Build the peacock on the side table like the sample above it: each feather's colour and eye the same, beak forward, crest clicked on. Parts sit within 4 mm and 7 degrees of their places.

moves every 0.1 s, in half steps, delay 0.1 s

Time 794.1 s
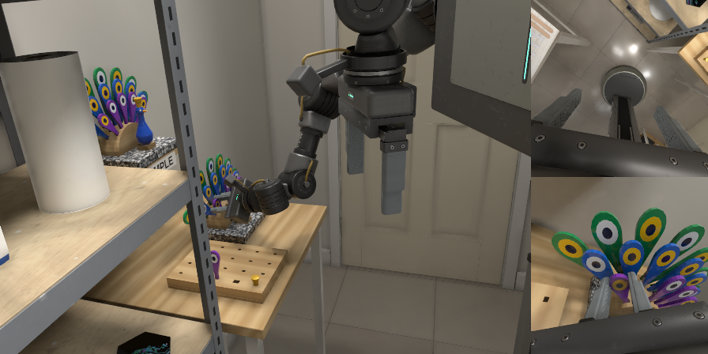C522 R453636543424532557525433570027e532564543 L529556378500600500485500599110e530467320

hold
R500502500500500500510
R500502500500500500507
hold
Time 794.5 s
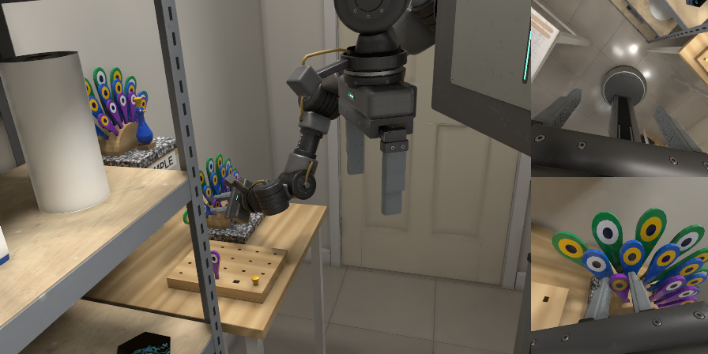C522 R453636543424531557525433570037e531565543 L528556378500600500485500599110e530467320

hold
R504498499
R519490487
R536482472499498498500
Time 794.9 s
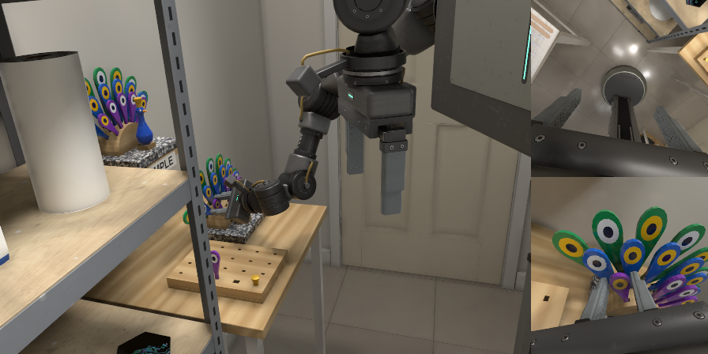C522 R454635542424532557525433570034e531564543 L528556378500600500485500599110e530467320

R546480451495486491500
R547482438489470481506
R536486429485456471500
R517490425482450468500
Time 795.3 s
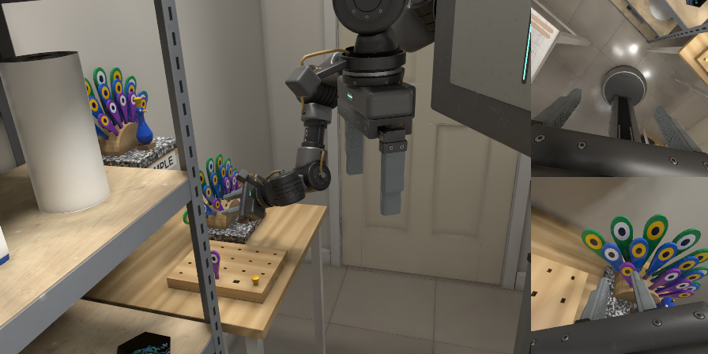C522 R463632530420544540503436577040e532556550 L528556378500600500485500599110e530467320

R504496424479448467500
R499498423479446467500
R498502426481446465500
R497504429481444465500
